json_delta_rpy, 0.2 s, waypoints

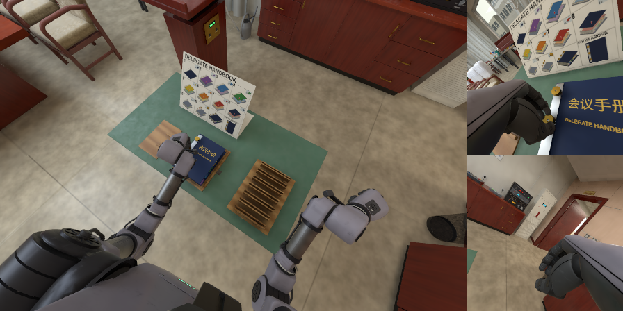R 477 -336 224, 31 -26 -91, 70 -59 41, 15, tips 15 31 125, 22 61 125, 5 62 125, -12 62 121, -31 63 110. L 421 375 86, 0 0 -100, -84 -55 0, 13, tips 17 -33 123, 22 -61 124, 5 -62 124, -11 -40 63, -27 -38 57. Base. Camera 212 25 808, 35 17 -92, 43 -90 0

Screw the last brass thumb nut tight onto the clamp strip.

{"right": {"position": {"x": -0.2, "y": 0.1, "z": -0.3}, "thumb": {"thumb_x": -0.1, "thumb_y": 0.2, "thumb_z": 0.0}, "index": {"index_x": -0.2, "index_y": 0.2, "index_z": 0.0}, "middle": {"middle_x": 0.0, "middle_y": 0.6, "middle_z": 0.0}, "ring": {"ring_x": -0.1, "ring_y": -1.0, "ring_z": -0.4}, "little": {"little_x": 0.1, "little_y": 0.0, "little_z": 0.0}}, "left": {"position": {"x": -0.4, "y": 0.9, "z": -4.0}, "rotation": {"roll": 0.0, "pitch": 0.0, "yaw": -0.5}, "grip": 0.00, "thumb": {"thumb_x": 5.0, "thumb_y": -35.0, "thumb_z": -18.0}, "index": {"index_x": -1.0, "index_y": 15.0, "index_z": -6.0}, "middle": {"middle_x": 0.0, "middle_y": 18.0, "middle_z": -9.0}, "ring": {"ring_x": 0.0, "ring_y": 0.5, "ring_z": -2.8}, "little": {"little_x": -0.1, "little_y": -0.2, "little_z": -1.8}}, "base": {"forward": 0.1, "left": 0.0, "turn_left": 0.0}}
